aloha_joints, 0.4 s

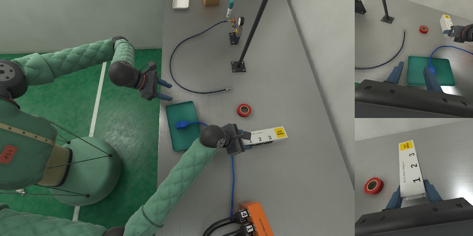R joints 72 12 -61 73 -148 69 41, 1066 81 57, 74 17 -65, 23 -97 1, 52. L joints 56 46 -39 130 -142 103 57, 740 250 142, 74 7 -67, 10 -100 0, 52. Torso joints 463. Camera 828 -141 797, -6 39 -92, 100 6 -4
[0.972, 0.807, -0.672, 2.262, -2.476, 1.801, 0.990, 0.47, 1.255, 0.204, -1.059, 1.282, -2.579, 1.198, 0.715, 0.47, 0.463]

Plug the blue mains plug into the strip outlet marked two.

[1.000, 0.804, -0.697, 2.243, -2.441, 1.815, 1.011, 0.47, 1.227, 0.363, -1.014, 1.511, -2.341, 1.165, 0.475, 0.35, 0.463]
